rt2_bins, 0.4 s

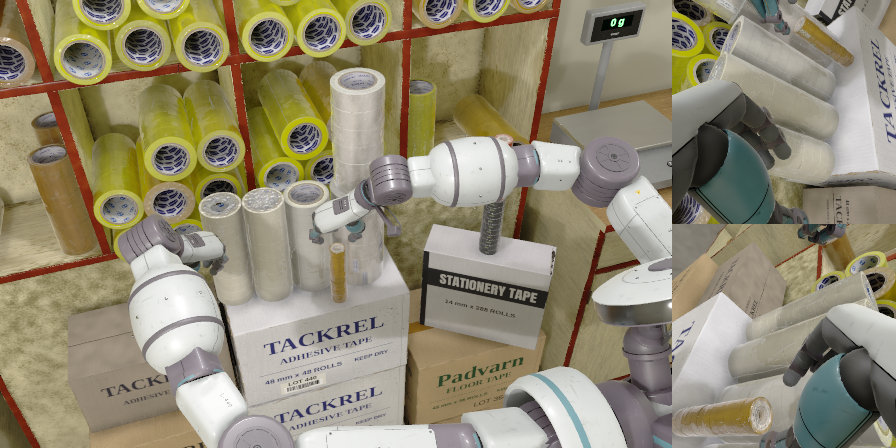R 742 382 1080, 42 -10 -90, 22 97 0, 34, tips 21 20 153, 22 96 154, 9 54 93. L 692 705 1105, 35 18 -92, -49 87 -1, 55, tips 21 -20 153, 30 -95 155, 6 -95 155. Camera -419 690 2122, 74 -20 -64, -29 -96 -4

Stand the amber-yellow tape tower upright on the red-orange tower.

0 135 128 101 128 128 128 182 128 128 128 128 128 128 128 128 128 128 128 128 128 128 128 135 128 128 128 128 128 128 128 128 128
